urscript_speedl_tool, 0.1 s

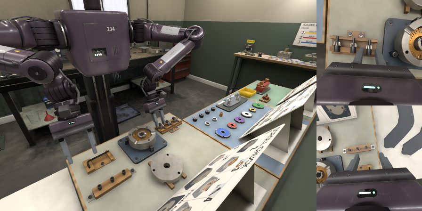R -234 372 338, 27 88 -38, -81 0 -58, 60. L 15 477 651, 30 89 -35, -77 1 -64, 34. Base. Camera 1375, 1 49 87, 100 -1 0

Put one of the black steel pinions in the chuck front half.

speedl(in_tool([0.000, 0.000, 0.000, 0.00, 0.00, 0.00]), a=5) # right
rq_move(116) # right
speedl(in_tool([0.000, 0.000, 0.000, 0.00, 0.00, 0.00]), a=5) # left
rq_move(255) # left
set_base([0.000, 0.000, 0.00])
